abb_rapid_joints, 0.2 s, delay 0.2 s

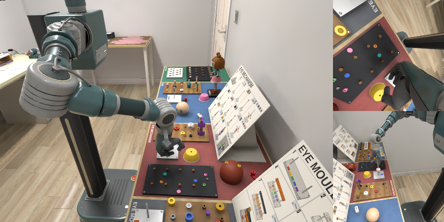R joints 77 72 -109 108 -91 51 23, 450 -269 64, 62 31 -72, -77 5 -64, 10, tips 18 29 107, 18 64 108, 6 43 74, -10 40 66, -22 39 59. Torso joints 755. Base. Camera 473 -872 615, -8 85 -52, 100 8 -4
MoveAbsJ [76.9,71.9,-108.9,107.7,-91.1,50.5,23.4], vmax, fine, tool0;
g_MoveTo 9.6;
Set_thumb [17.7,29.3,106.6];
Set_index [17.5,64.4,107.7];
Set_middle [6.1,43.4,73.8];
Set_ring [-10.0,40.3,66.1];
Set_little [-21.6,39.0,59.4];
Set_torso [755.4];
Set_base [0.0,0.0,0.0];

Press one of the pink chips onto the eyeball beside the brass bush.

MoveAbsJ [79.5,58.2,-109.5,91.3,-88.2,67.8,15.4], vmax, fine, tool0;
g_MoveTo 9.9;
Set_thumb [17.8,29.3,106.6];
Set_index [17.4,63.9,107.5];
Set_middle [6.1,43.6,73.7];
Set_ring [-10.0,40.4,65.9];
Set_little [-21.4,38.9,59.4];
Set_base [0.0,0.1,0.0];
